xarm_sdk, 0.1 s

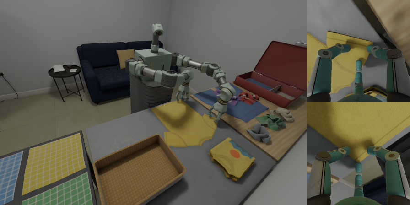R 319 139 826, 0 0 -100, -97 -24 0, 44, tips 0 -30 147, 26 15 147, -26 15 146. L 626 211 826, 0 0 -100, 26 97 0, 43, tips 0 29 146, 26 -15 146, -26 -14 146. Base. Camera 946 -623 1492, -64 47 -61, 54 84 8
right.set_servo_cartesian([319.0, 139.2, 826.0, -179.9, -0.1, -76.2])
right.set_gripper_position(262)
right.move_thumb(0.0, -30.3, 146.7)
right.move_index(25.9, 14.7, 146.5)
right.move_middle(-25.9, 14.7, 146.5)
left.set_servo_cartesian([626.2, 211.0, 826.3, -180.0, 0.2, 165.0])
left.set_gripper_position(258)
left.move_thumb(0.0, 29.3, 146.0)
left.move_index(26.0, -14.8, 146.4)
left.move_middle(-25.7, -14.4, 146.4)
base.move(0.0, 0.0, 0.0)

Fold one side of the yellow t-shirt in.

right.set_servo_cartesian([319.2, 139.0, 824.8, -179.9, -0.1, -76.2])
right.move_thumb(0.0, -30.4, 146.8)
right.move_index(25.5, 15.0, 147.0)
right.move_middle(-26.3, 15.0, 147.1)
left.set_servo_cartesian([626.3, 210.4, 826.4, -180.0, 0.2, 165.0])
left.set_gripper_position(261)
left.move_thumb(0.0, 29.5, 146.1)
left.move_index(26.4, -14.9, 146.5)
left.move_middle(-26.1, -14.5, 146.5)
base.move(0.0, -0.1, 0.0)
